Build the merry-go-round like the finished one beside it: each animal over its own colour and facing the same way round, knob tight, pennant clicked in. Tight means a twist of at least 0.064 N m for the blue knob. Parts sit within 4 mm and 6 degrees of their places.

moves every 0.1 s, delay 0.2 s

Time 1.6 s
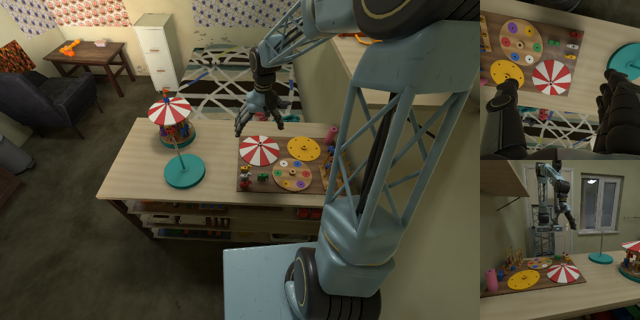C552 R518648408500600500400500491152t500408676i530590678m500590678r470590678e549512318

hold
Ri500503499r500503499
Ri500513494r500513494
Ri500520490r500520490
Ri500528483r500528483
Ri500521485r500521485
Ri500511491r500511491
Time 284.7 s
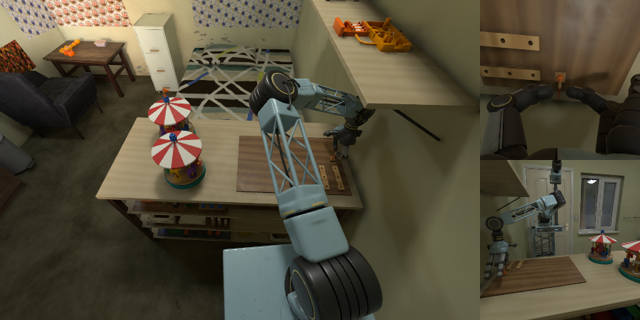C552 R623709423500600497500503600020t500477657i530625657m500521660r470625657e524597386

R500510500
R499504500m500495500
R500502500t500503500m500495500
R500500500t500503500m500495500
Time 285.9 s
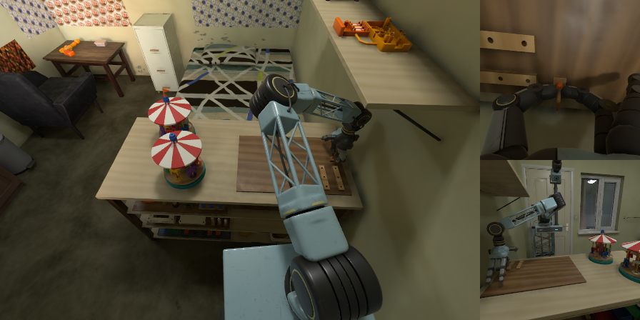C552 R623712423500600498499502600005t500483658i530619661m500512661r470619662e523596385

R452478495i500492505r500497502e456481482
R443479494i500492505e452480478
R441480494i500492505r500498501e451481475
R441481494i500492505r500497502e453482473
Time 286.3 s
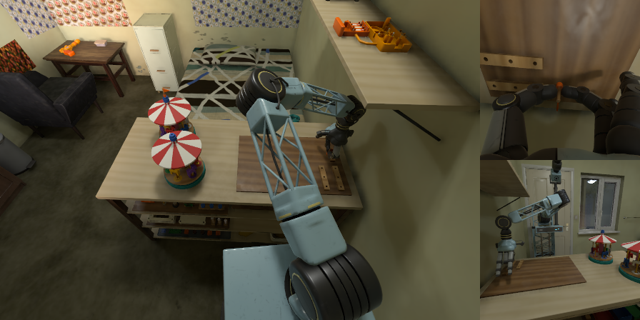C552 R607703421500600499499501600005t500484658i530609668m500512661r470609670e506588378

R441481494i500492505r500496502e455482470
R441480494i500493504e456483468
R441480494e458485466
R440480494r500496502e460486464
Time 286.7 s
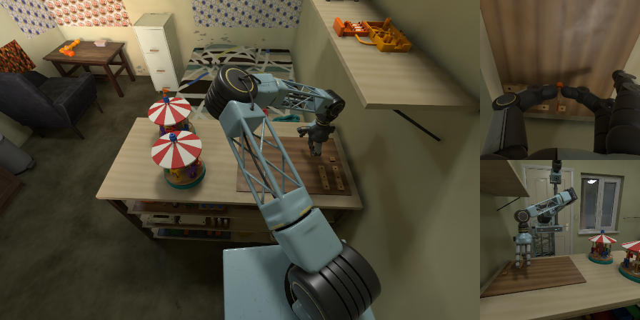C552 R582694419501600499499501600005t500484658i530600674m500512661r470605672e486580365

R440481495r500495502e462487463
R441481494e465488462
R441480494i500499500r500495502e468488461
R441480494r500495502e470490460
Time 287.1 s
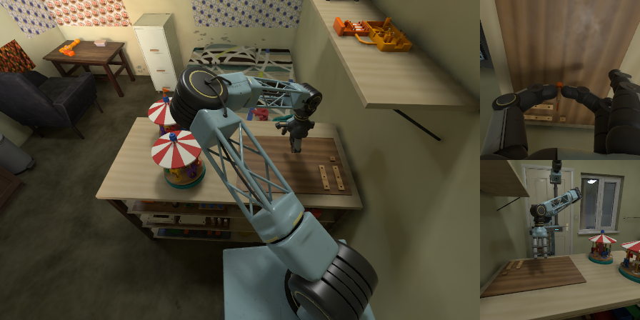C552 R556686416501600499499501600005t500484658i530597676m500512661r470600674e469575348

R441480494e472492461
R441481494i500499500e475492461
R441480495e477492461
R441481494e480494462
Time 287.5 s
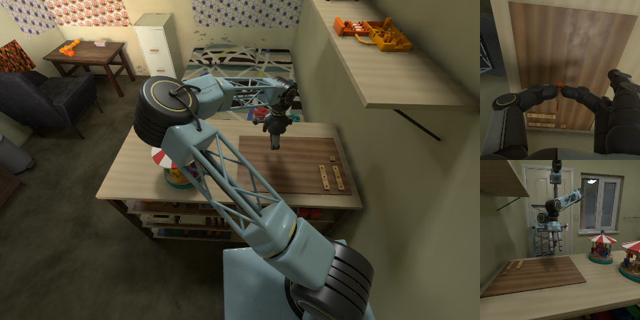C552 R531677413501600499499501600005t500484658i530596676m500512661r470595676e456571330

R441481494e482496463
R441480494500500501500e484497465
R441480494e486497467
R441481495e488498469
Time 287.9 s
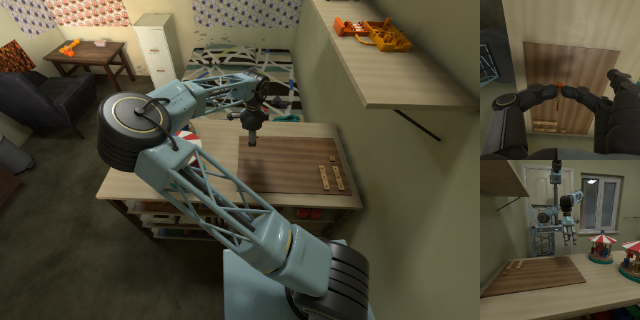C552 R506669410501600499499501600005t500484658i530595676m500512661r470595676e448569313

R441481494e489499471
R441480494499500501500e491499473
R441480494e492500476
R442481494e493501478
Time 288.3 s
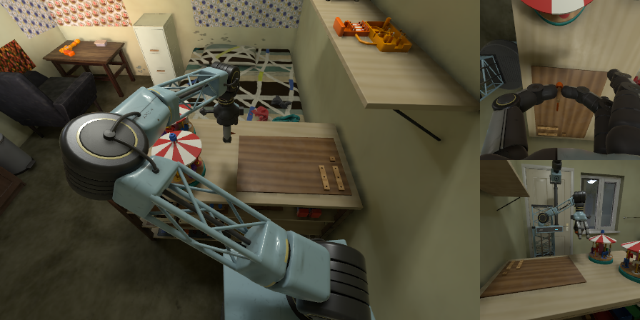C552 R480661407501600499499501600005t500484658i530595676m500512661r470595676e443568300

R441480494e494501481
R442480494e495502483
R443481495e496502487
R448484495e497502491
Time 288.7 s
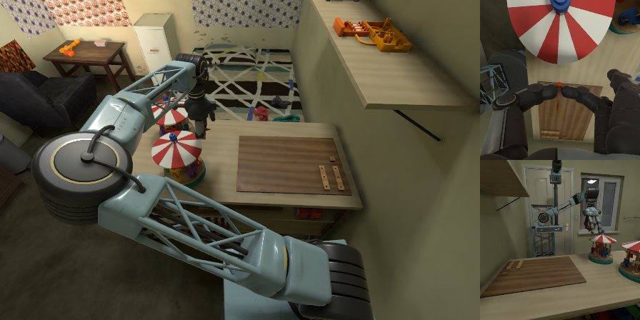C552 R455652405501600498499502600005t500484658i530595676m500512661r470595676e440570291

R455487496e498502494
R464494496e498503496
R473500497e498504498
R485504499e498504499
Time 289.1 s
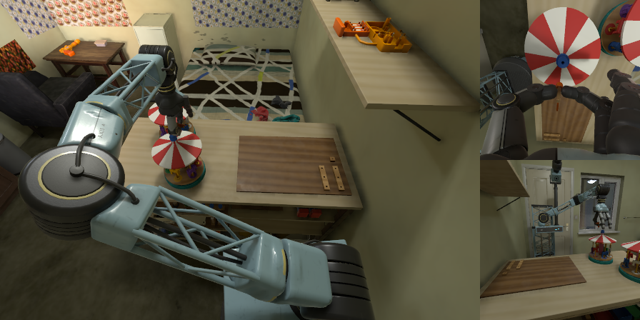C552 R434645402501600498499502600005t500484658i530595676m500512661r470595676e439571288

R495505500
R500504500
R501503500
hold
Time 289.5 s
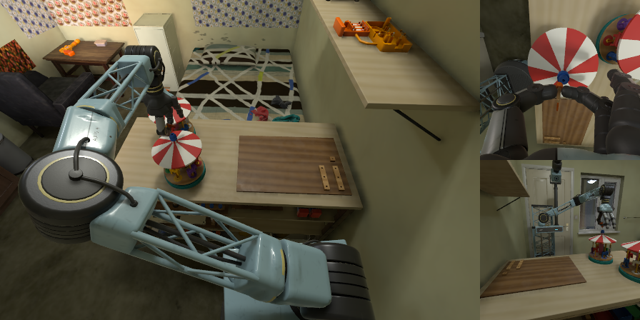C552 R428647402500600498499502600005t500484658i530595676m500512661r470595676e438572288

hold
hold
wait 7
R501500502
R501501504
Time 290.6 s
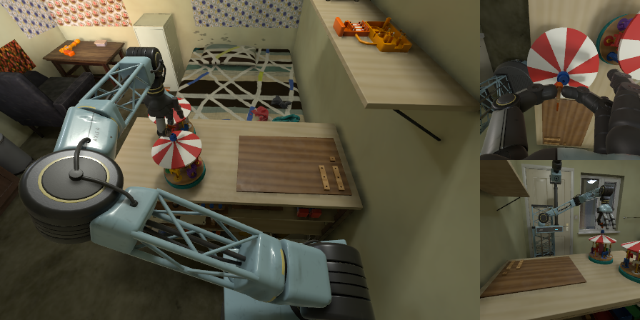C552 R428648402500600498499502600005t500484658i530595676m500512661r470595676e438572288

R501502505499500500500
R501502504
R501503503
R501504501500501501500
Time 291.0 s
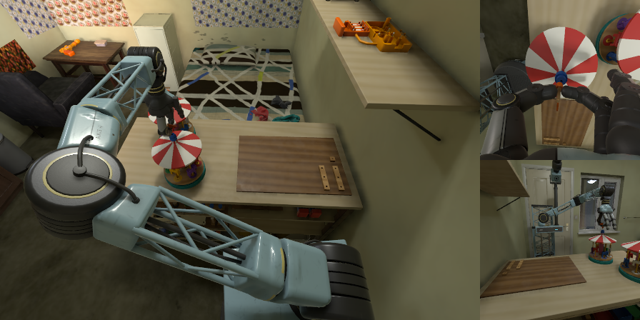C552 R428648403500600497499503600005t500484658i530595676m500512661r470595676e438573290

R500504500
R500504500
R500504500
R501504500
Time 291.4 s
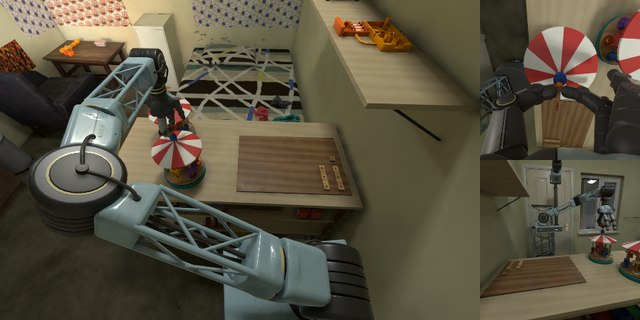C552 R428650404499600497500503600005t500484658i530595676m500512661r470595676e438573291

R501503500
R501503500
R500504500
R500504500
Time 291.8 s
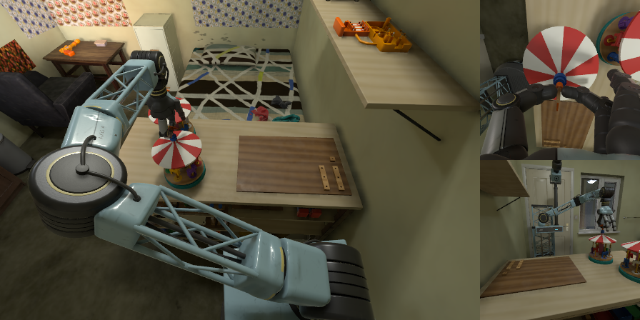C552 R428652404499600497500503600005t500484658i530595676m500512661r470595676e438574291

R501500500
hold
hold
hold
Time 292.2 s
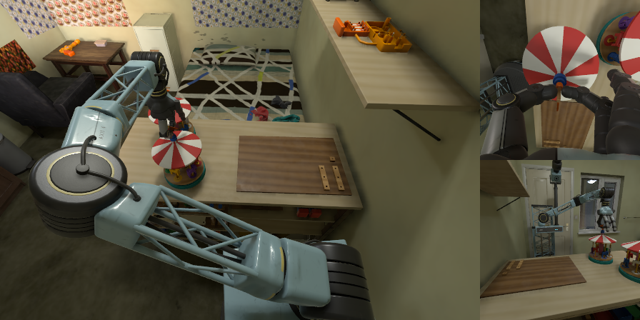C552 R428652404499600497500503600005t500484658i530595676m500512661r470595676e438574291

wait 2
R500502500
R500504500
R500506500
R500508500
R500509500
R500510500
hold
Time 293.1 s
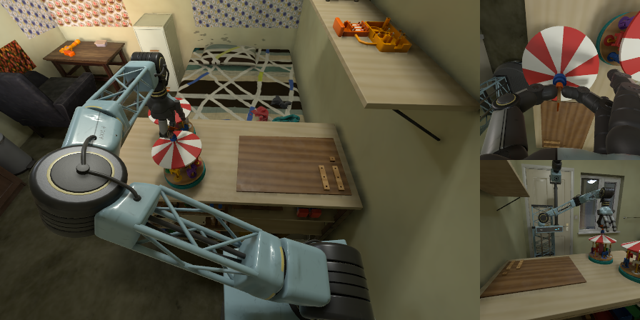C552 R428653404499600498500502600005t500484658i530595676m500513660r470595676e438574291

R501508500
R501505500
R501501500
R501500500
R501499500
hold
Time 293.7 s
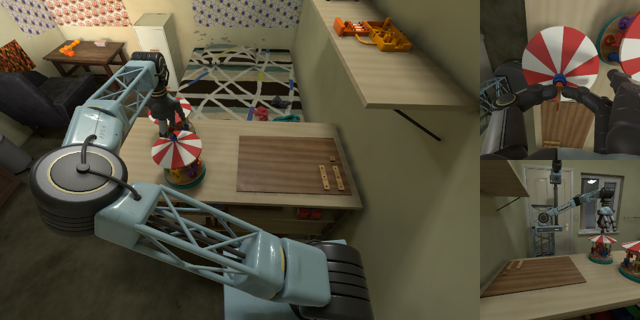C552 R428652404499600497500503600005t500484658i530595676m500512661r470595676e438573291

hold
R501499500500499500500t500510494m500483490
Rt500500499m500499500
Rt500499500m500501500
Rt500499500
Rt500498500m500502500
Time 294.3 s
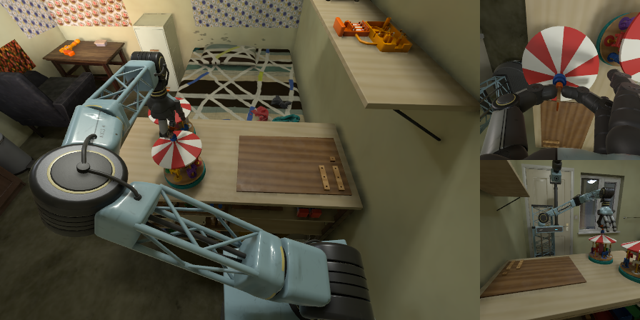C552 R428652404499600497499503600005t500483658i530595676m500512661r470595676e438573291

Rt500498500m500502500
Rt500495500i500502499m500505500r500502499
Rt500493500i500515492m500508500r500515492
Rt500493500i500517491m500509499r500520489
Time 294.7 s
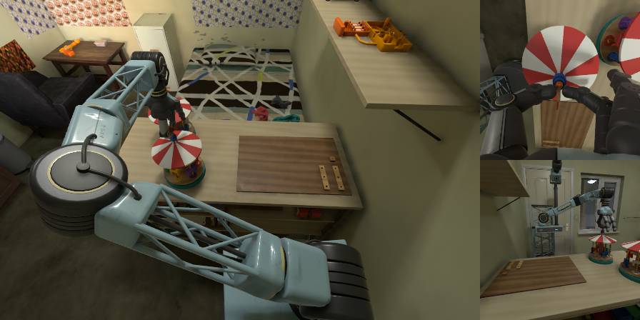C552 R428652404499600497499503600010t500481658i530595676m500515661r470595676e438573291

R500498500t500501500i500516490m500501499r500520488
R500490500t500500499i500515489m500501500r500516489e500499500
R501480500t500499500i500513490m500501500r500510492e503494500
R501468500t500495500m500505500r500506495e506488500
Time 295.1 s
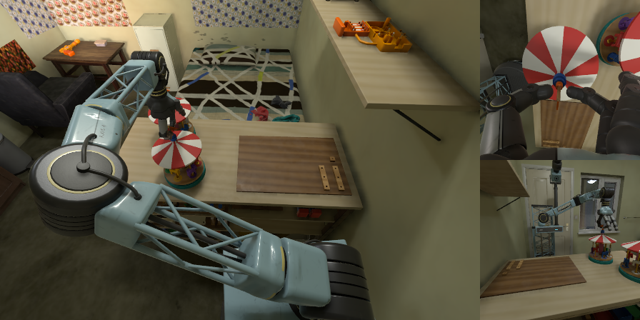C552 R428650404499600497499503600019t500477658i530614665m500520660r470618663e438573291

R503460498t500492501i500505496m500508500r500503497e509483498
R509461490t500490501m500510500r500502498e509479491
R516467482t500488502m500511502e508479482
R520475476t500488507m500512507e507480476
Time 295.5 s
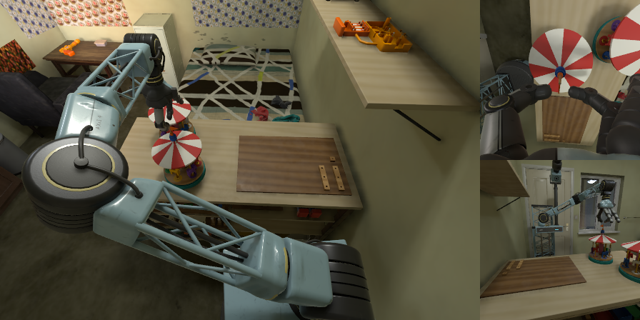C552 R430636402499600498499502600034t500471658i530624658m500528660r470624658e442566289

R521484474t500491508m500509509e506484474
R518491477m500506506e504488478
R514495482e503492483
R510498489
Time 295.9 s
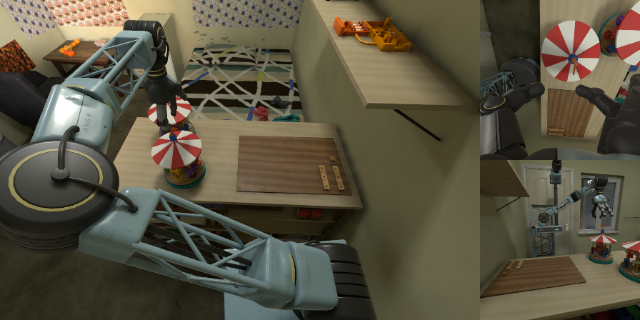C552 R438628392499600498499502600058t500459665i530624657m500540669r470624657e444558279

R505499494
R502500498
R501500499t500499499
hold
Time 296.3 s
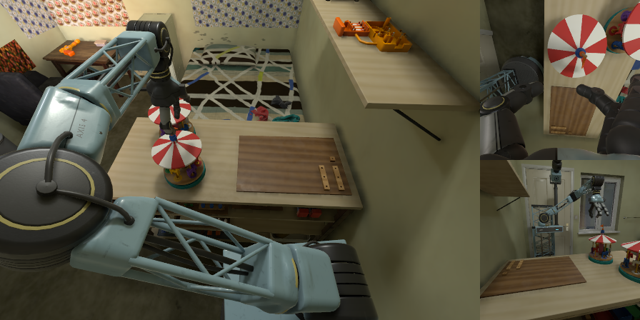C552 R441627389499600498499502600059t500458667i530624657m500541669r470624657e445557275

hold
R500500500
hold
hold
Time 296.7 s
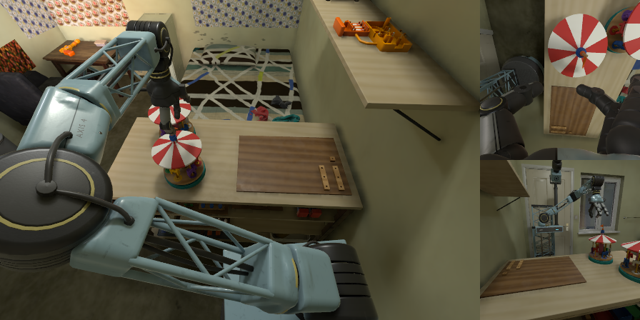C552 R441627389499600497499503600060t500457667i530624657m500541669r470624657e445557275

hold
hold
hold
hold
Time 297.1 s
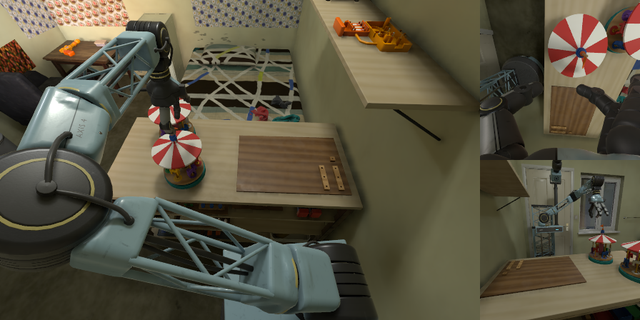C552 R441627389499600497499503600060t500457667i530624657m500541669r470624657e445557275

done
